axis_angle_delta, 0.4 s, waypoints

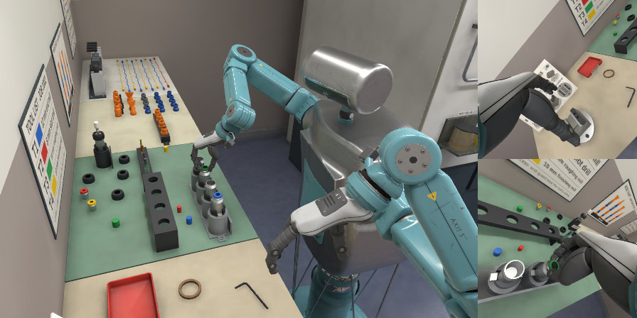R 455 -167 990, 1 0 -100, 87 -49 0, 17, tips 15 32 124, 24 63 125, 6 64 124. L 339 411 1181, 0 0 -100, -100 0 0, 96, tips 15 12 123, 21 -106 124, 4 -106 125. Base. Camera 531 778 1604, -16 -84 -52, -99 17 4

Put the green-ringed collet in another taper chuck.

right position: 0.0 0.0 -0.2; rotation: 0.44 0.90 0.02 0.2; gripper: 2.3; thumb: 0.0 -0.3 0.0; index: 0.0 0.4 0.0; middle: 0.0 0.4 0.0
left position: 0.0 0.0 0.0
base: 0.0 0.0 0.0
